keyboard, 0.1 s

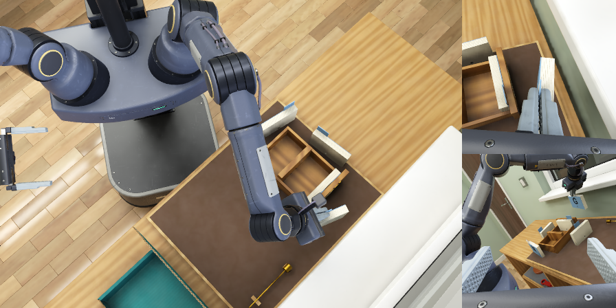R -424 1015 352, 99 7 9, 6 40 -92, 110. L 222 1141 250, 64 72 27, 39 0 -92, 2. Base. Camera 1369, 0 94 33, 100 0 0

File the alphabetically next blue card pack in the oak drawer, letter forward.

L> d2 w4 e7 x2
